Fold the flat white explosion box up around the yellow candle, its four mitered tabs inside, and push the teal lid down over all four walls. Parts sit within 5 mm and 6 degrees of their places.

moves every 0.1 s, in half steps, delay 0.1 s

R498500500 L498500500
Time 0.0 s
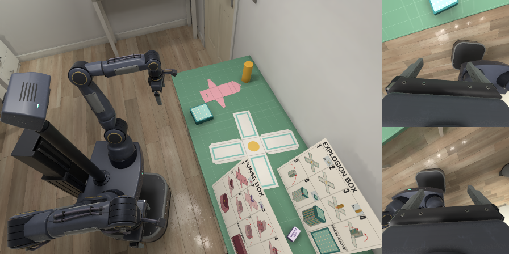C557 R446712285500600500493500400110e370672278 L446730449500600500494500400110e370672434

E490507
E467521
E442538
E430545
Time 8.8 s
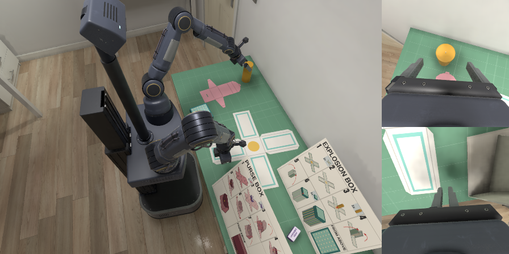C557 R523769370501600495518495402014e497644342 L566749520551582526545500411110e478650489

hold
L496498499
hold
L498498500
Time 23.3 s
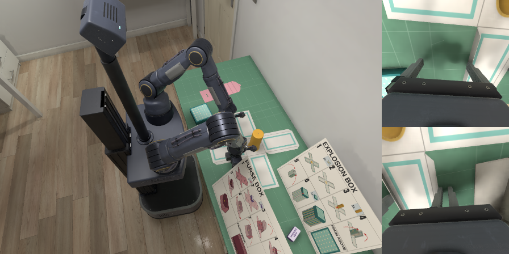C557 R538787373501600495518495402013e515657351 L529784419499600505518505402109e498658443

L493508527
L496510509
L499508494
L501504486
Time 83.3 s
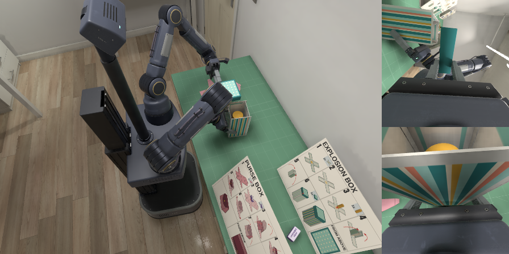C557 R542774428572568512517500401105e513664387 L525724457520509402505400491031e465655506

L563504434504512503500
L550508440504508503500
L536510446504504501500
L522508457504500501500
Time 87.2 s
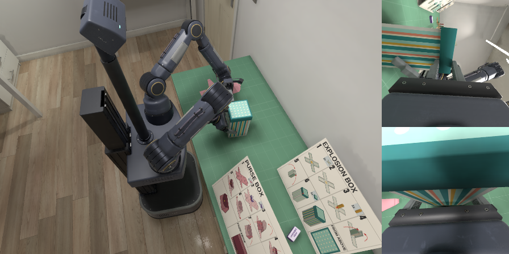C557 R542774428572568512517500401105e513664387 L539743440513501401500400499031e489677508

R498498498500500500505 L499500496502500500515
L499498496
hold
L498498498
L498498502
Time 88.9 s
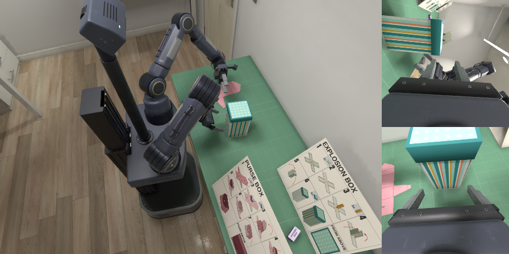C557 R523761426572568512517500401110e502653386 L531733459513502401501400498046e478669511

R480488496 L498498500
hold
hold
R498498498
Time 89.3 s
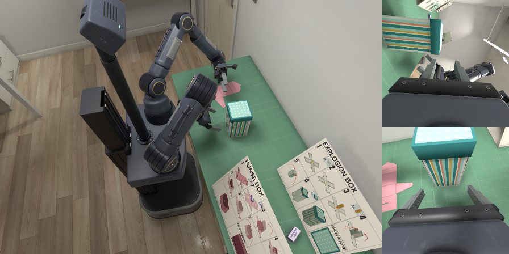C557 R520759425572568512516500401110e499651386 L531733460513502401501400498046e478669512

hold
hold
hold
L496498497
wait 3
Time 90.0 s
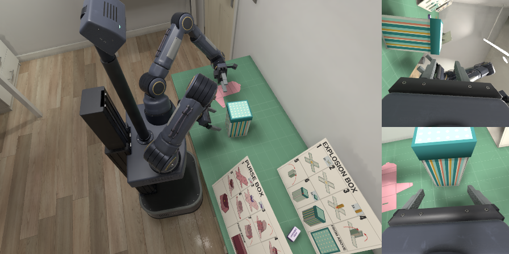C557 R519759425572568512517500401110e499651386 L531733459513502401501400498046e477669512

hold
hold
hold
hold
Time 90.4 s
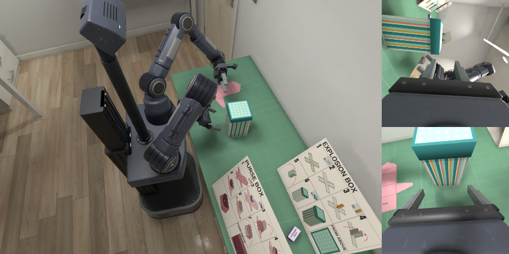C557 R519759425572568512517500401110e499651386 L531733460513502401501400498046e477669512

hold
hold
hold
hold
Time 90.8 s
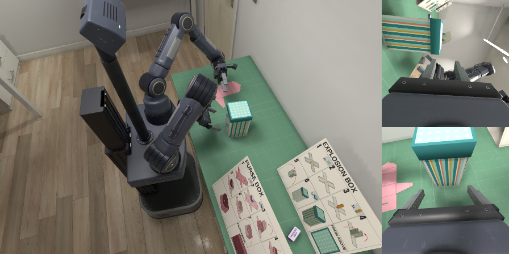C557 R519759425572568512517500401110e499651386 L531733460513502401501400498046e477669512

done
